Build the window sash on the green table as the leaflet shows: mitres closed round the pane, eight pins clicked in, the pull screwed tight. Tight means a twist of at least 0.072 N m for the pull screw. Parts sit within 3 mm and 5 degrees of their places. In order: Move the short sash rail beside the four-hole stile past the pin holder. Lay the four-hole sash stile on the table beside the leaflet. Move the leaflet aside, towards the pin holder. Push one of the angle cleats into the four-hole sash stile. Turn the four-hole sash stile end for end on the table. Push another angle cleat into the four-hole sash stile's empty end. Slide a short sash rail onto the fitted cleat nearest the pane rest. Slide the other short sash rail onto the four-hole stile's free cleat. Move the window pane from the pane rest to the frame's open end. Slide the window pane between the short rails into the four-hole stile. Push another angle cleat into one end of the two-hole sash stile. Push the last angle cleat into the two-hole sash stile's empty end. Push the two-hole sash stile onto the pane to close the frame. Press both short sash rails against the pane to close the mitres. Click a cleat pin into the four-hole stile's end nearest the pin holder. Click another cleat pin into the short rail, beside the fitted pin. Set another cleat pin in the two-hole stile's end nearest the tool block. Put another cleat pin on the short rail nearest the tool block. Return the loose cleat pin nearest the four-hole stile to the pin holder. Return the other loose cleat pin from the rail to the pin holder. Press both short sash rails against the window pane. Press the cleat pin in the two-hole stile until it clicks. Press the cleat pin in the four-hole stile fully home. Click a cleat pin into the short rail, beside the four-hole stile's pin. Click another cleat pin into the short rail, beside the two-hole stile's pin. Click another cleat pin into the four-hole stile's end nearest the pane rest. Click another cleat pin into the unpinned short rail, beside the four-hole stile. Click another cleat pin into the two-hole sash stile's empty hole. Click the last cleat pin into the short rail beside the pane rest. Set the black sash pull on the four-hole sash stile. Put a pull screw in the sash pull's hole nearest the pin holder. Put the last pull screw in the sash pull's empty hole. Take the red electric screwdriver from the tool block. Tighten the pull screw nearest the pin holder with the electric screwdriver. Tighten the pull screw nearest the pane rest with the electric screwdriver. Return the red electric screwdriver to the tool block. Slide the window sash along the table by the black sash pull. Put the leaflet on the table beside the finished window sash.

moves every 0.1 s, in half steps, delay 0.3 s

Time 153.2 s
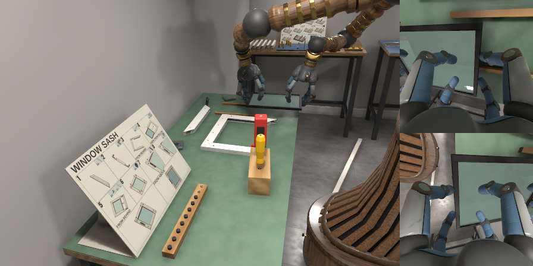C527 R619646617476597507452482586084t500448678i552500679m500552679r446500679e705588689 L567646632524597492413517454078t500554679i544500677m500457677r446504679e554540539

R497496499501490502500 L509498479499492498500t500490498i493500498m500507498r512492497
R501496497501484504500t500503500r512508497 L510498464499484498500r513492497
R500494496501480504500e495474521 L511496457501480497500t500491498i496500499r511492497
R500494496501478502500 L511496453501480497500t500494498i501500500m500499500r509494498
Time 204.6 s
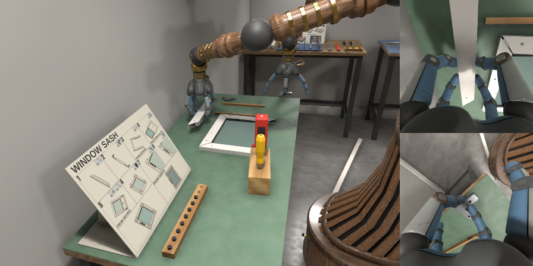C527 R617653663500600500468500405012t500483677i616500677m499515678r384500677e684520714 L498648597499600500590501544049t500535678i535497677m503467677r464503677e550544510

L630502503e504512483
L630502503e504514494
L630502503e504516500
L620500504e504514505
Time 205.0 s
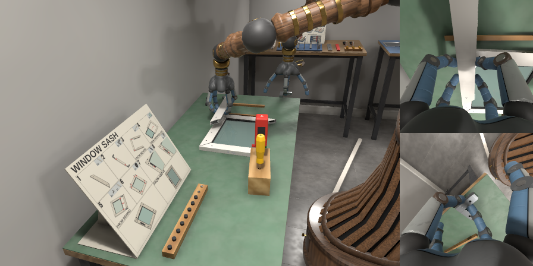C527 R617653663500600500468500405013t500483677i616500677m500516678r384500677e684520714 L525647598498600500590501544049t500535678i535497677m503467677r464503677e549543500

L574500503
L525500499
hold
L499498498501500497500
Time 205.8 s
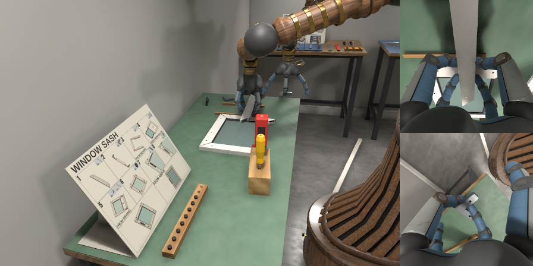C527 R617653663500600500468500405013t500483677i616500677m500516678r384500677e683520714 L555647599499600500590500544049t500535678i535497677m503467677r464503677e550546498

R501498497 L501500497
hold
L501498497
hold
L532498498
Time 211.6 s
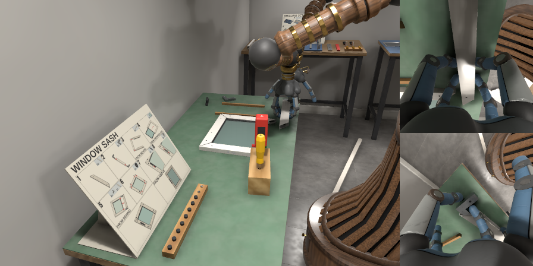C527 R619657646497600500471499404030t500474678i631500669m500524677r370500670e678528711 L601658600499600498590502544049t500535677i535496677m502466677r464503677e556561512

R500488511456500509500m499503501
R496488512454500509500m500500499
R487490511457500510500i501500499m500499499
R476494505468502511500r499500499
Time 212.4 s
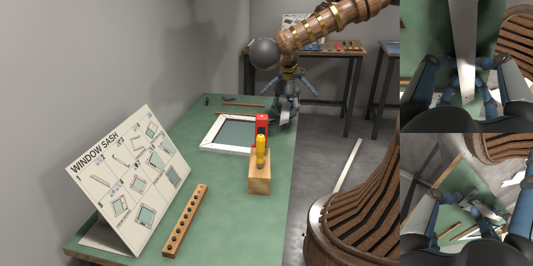C527 R616654647488590458474456414037t500472679i646500658m500528679r355500658e702533717 L601658600499600498590502544049t500534677i535496677m502466677r464503677e556561512

R496498478e485508495
R496498480e483504496
R498498484e486502497
Re493502498
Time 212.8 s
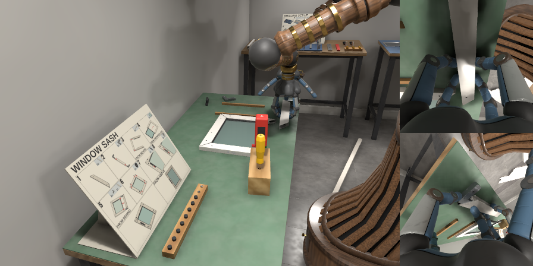C527 R613654643487588455475453415036t500472679i646500657m500528679r354500657e700536716 L601658600499600498590502544049t500535677i535496677m502466677r464503677e556561512

hold
R501500497t500501500
hold
hold
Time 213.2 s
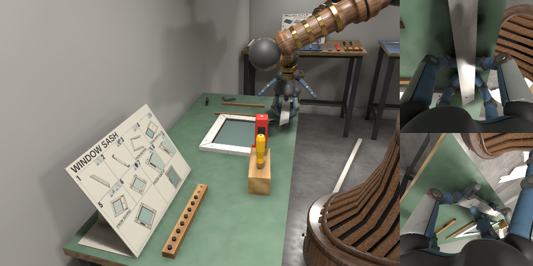C527 R613654640487588455475453415036t500472679i646500657m500528679r354500657e698535715 L601658600499600498590502544049t500535677i535496677m502466677r464503677e556561512

hold
R500498496
Rt500501500
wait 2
R500500494
R499500492
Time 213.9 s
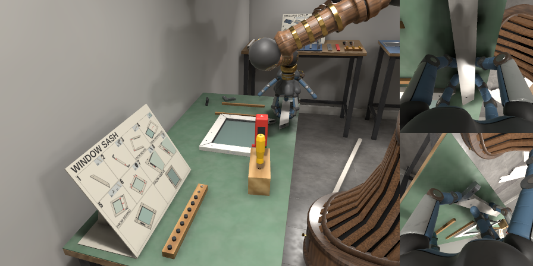C527 R613654640487588455475453415036t500472679i646500657m500528679r354500657e698536715 L601658600499600498590502544049t500535677i535496677m502466677r464503677e556561512

hold
Rt500502499
R500500494t500503499
hold
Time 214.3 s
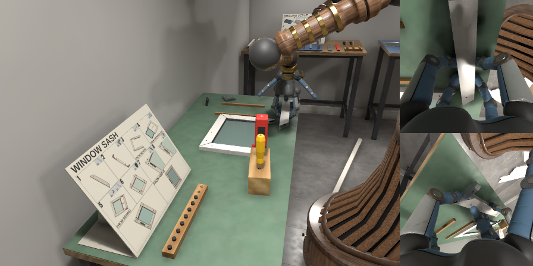C527 R612654640487588455475453415037t500471679i646500657m500528679r354500657e698536715 L601658600499600498590502544049t500535677i534496677m502466677r464503677e556561512

R501498497
R505492513
R511484532502500499500t500503499
R515468550517500495500e493440509
R513452555532500489500t500499500e460398507 L499500498
R493446554538500487500e431396495 L499482496
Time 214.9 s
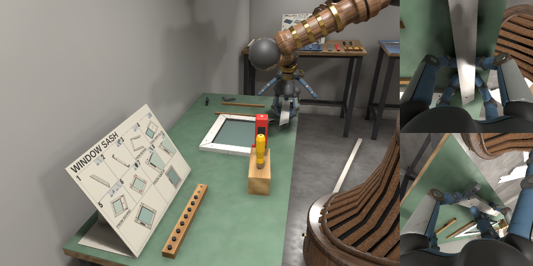C527 R613653642487589455475453415035t500473679i646500657m500528679r354500657e699535716 L601658600499600498590502544049t500535677i534496677m502466677r464503677e556561512

R464450551536500488500 L501460502
R423468534523500493500t500499500 L511452523498504501500e494478535
R391488519 L519456544500514500500e498474555
R380500513 L516472537499542498500e494468550
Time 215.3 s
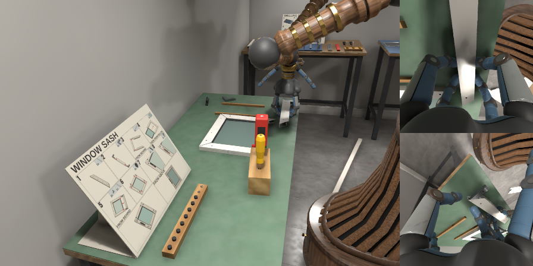C527 R613644655493597476472475407035t500473679i646500657m500528679r354500657e693517717 L601655600499600497590503544049t500535678i535496677m502467677r464503677e556560512

R380500511 L510490520501568497500e490462536
R379498509 L505498507501578497500e489458526
R378496507 L503496501500580496500e489458521
R378498507503502501500 L504496499500580496500
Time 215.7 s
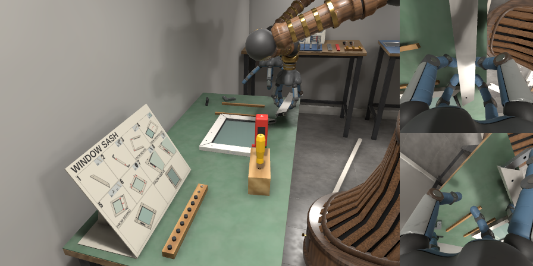C527 R590641660496598482472482406036t500472679i646500657m500528679r354500657e675515711 L604648607498600496597502523049t500535678i535496677m503467677r464503677e555555521

R381498508503508501500e416540439 L502496499501580497500e491462516
R393500507503532497500e419528435 L502498499501580497500e492458518
R410500507503558492500e425522435 L502498499500580496500
R436500506505574490500e441510444 L502498499500580496500
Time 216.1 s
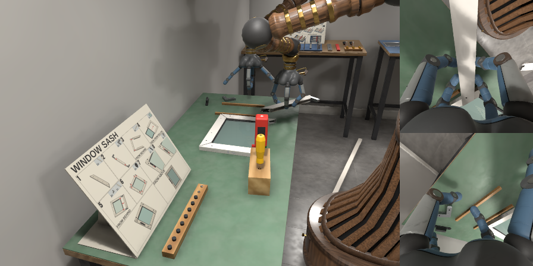C527 R562641663497598482470482406036t500472679i646500657m500528679r354500657e657523701 L605648608498600497592500462049t500535678i535496677m503467677r464503677e552546527

R458500503505580490500e455506456 L502496499501578497500
R473498502505580490500e466502464 L503496497501578497500
R481498501505578490500e472500468 L502498499501580497500
R485498500505578491500e474500472 L502498499499580498500
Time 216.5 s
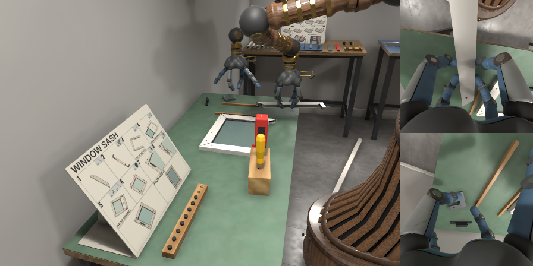C527 R545642664497599485431488429036t500472679i646500657m500528679r354500657e642527688 L604648609499600499552499415049t500535678i535496677m503467677r464503677e551536532

R487500499505580491500e478500472 L502498499499580498500
R492500501503580492500e477500475 L501496497499580498500
R495500498503578492500e479498474 L501496497499580498500
R497500499504578494500 L502498499499580498500
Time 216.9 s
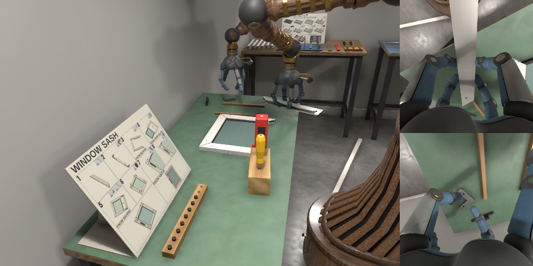C527 R540642665498599490402496482036t500472679i646500657m500528679r354500657e636525682 L605648609499600500493500400049t500535678i535496677m503467677r464503677e551528536

R497498499504580494500 L502498499500580500500e504468520
R501498497504580494500 L503498497500578500500
R501498497505578496500 L502500499500574500500e507472523
R501500497505576496500e492514486 L502524499498548501500
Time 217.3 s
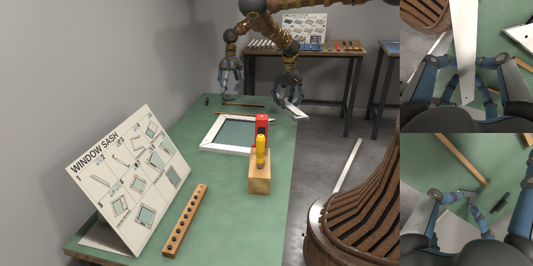C527 R538642665498600494410501543036t500472679i646500657m500528679r354500657e633523678 L604648609500600500436500423049t500535678i535496677m503467677r464503677e551521540

R503500497505574496500 L500548500498518501500
R504500499503560497500 L502548499496504500500
R501498497504540499500 L501530497493500503500
R504498499503520501500 L501512497
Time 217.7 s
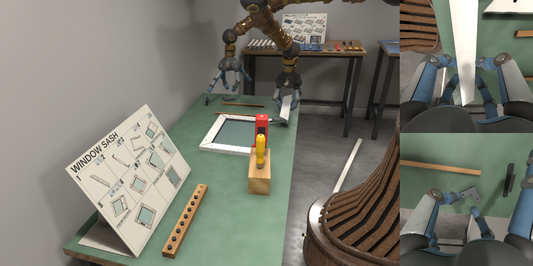C527 R538643665500600498451502587036t500472679i646500657m500528679r354500657e631522676 L605652609500600500409500459049t500535678i535497677m503467677r464503677e552516545

R504496499501506502500 L504502499m487517492r516486492
hold
hold
hold
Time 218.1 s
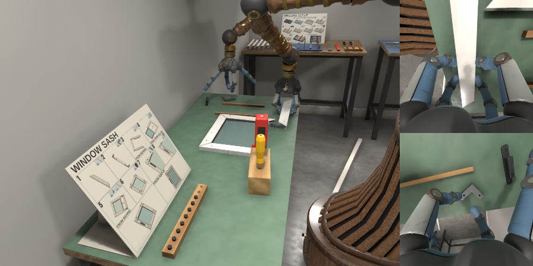C527 R538643665500600500475500597036t500472679i646500657m500528679r354500657e630522675 L604658609499600498409498459049t500536678i535497678m503467676r464503677e554522548

hold
hold
R504498500
L501502497
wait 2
R501516497500494500500
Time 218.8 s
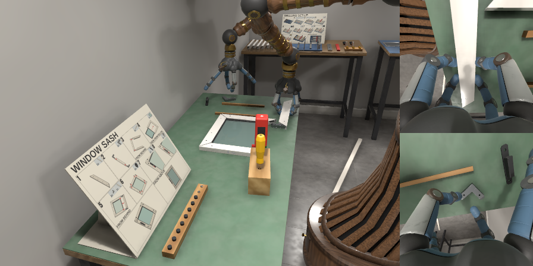C527 R538643665500600500475500597036t500472679i646500657m500528679r354500657e630522675 L605658609499600498409498459049t500536678i535497678m503467676r464503677e554522548

R501536497502488499500e486538475
R503552497502488499500e484548470
R501554497500492500500e492560473
R503546497e499564481
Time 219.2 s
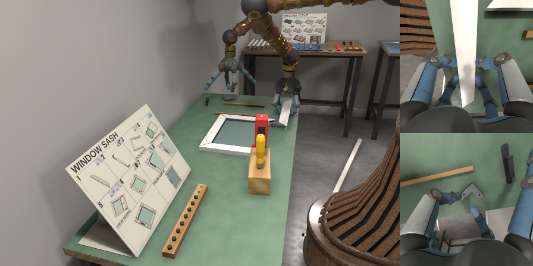C527 R538644665500600499473500596036t500472679i646500657m500528679r354500657e630523675 L605658609499600498409498459049t500536678i535497678m503467676r464503677e554522548

R504532499
R504514500
R502502499
hold
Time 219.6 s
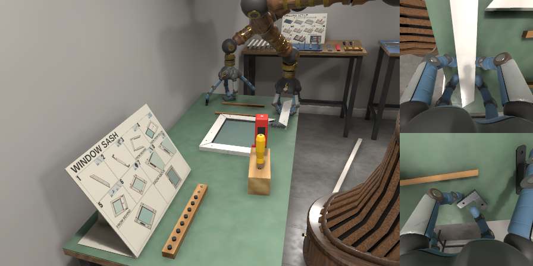C527 R538656665501600499467501594036t500472679i646500657m500528679r354500657e629533671 L604658609499600498409498459049t500536678i535497678m503467676r464503677e554522548

hold
Rt500504500m500496500
hold
Rt500504500
Rt500504500m500496500
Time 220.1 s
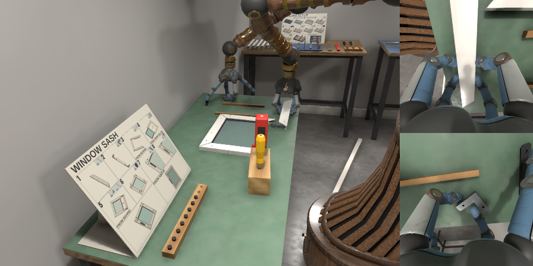C527 R538658665501600500467500595035t500472679i646500657m500527678r354500657e629535671 L605658609499600498409498459049t500536678i535497678m503467676r464503677e554522548

Rt500504500m500496500
Rt500504500m500496500
Rt500504500m500496500 Lt500486493i484515492m487516493r515486493
Rt500504500m500496500
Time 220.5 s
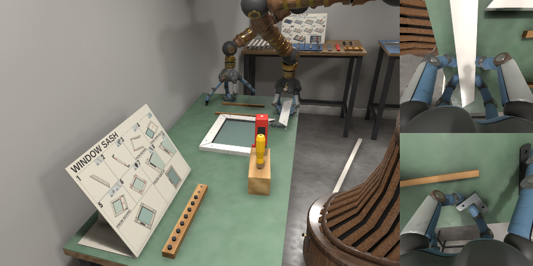C527 R538658665500600500467500594025t500478679i646500657m500522678r354500657e629535671 L605658609499600498409498459049t500536678i535497678m503467676r464503677e554522548

Rt500504500m500496500
Rt500499500m500498500
Rt500504497i498500502m500493496r502500502
Rt500510494i493500506m500486492r505500505
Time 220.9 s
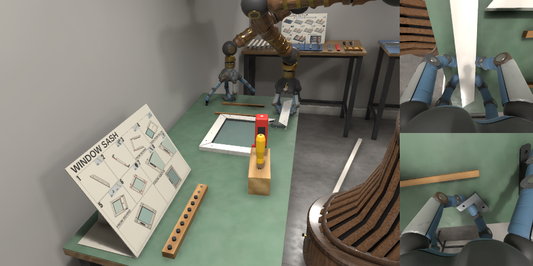C527 R538658665500600500467500594016t500482679i646500657m500518679r354500657e629535671 L605658609499600498409498459049t500536678i535497677m503467676r464503676e554522548

Rt500515492i492500506m500481488r508500506
Ri492500506m500482489r508500506
R504486499t500513493i492500506r508500506
R502466499t500512493i492500505r508500505
R500454500500486500500i492500505r508500505
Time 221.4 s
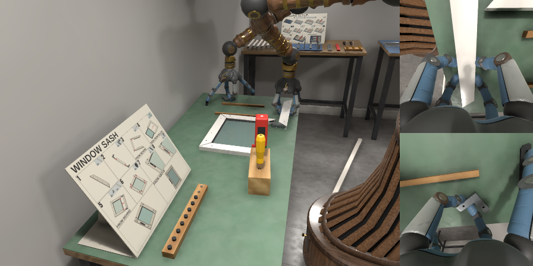C527 R538658665501600500467500594013t500484678i640500662m500516678r358500661e629535671 L604658609499600498409498459049t500536678i535497677m503467676r464503676e554522548

R501454497500460500500i492500505r508500505
R503464497500438500500i492500505r508500505e499490503
R502476499500426500500i492500505r508500505e497496497
R502488499500422500500i491500504r508500504e498506494
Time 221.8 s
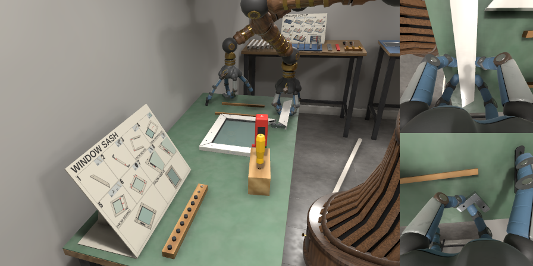C527 R538652665500600500463500593013t500484678i630500669m500516678r369500668e630531673 L604658609499600498409498459049t500536678i535497677m503467676r464503676e554522548

R502494499500420500500i492500504r508500504e497510493
R502494499500420500500
R501494497500420500500
R503498497500420500500e497516493
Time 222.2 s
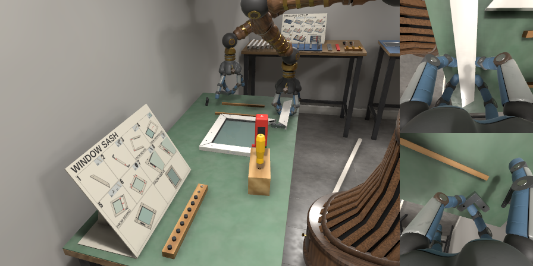C527 R538647665500600500420500561013t500484678i621500674m500516678r378500674e631528675 L604658609499600498409498459049t500536678i535497677m503467677r464503676e554522547

R504498499500420500500
R502496499500420500500e497514493
R502498499500422500500
R502498499500422500500e496512491
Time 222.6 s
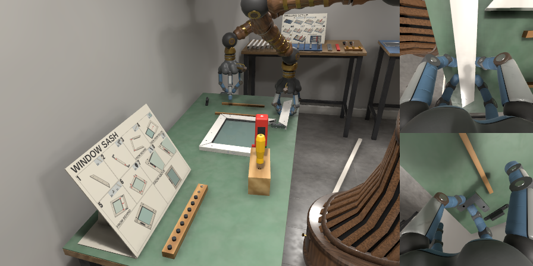C527 R538647665500600500400500502013t500484678i616500677m500516678r383500676e632530676 L605658609499600498409498459049t500536678i535497677m503467676r464503676e554522548

R502498499500420500500
R502496499500420500500e497514493
R504498499500420500500e494510491
R525498499500436500500
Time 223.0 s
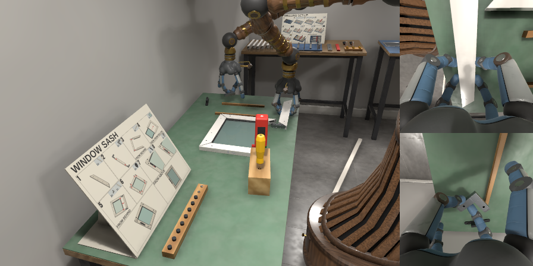C527 R538647665501600500417501444013t500484678i616500677m500516678r383500676e632531676 L604658609499600498409498459049t500536678i535497677m503467676r464503676e554522548

R568498497500464500500
R603496498500484500500e560470571 L502502499496500501500
R618496499e567466572
R623496497e569470565
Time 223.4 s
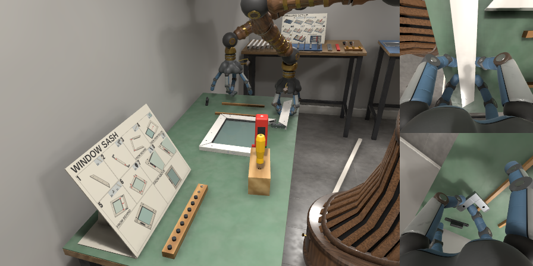C527 R540647665501600500461501408013t500484678i616500677m500516678r383500676e634531678 L604658609499600498409499459049t500536678i535497677m503467677r464503676e554522548

R625498496e571476560
R624498499e573474555
R625502496e573478549
R625500496e567478540
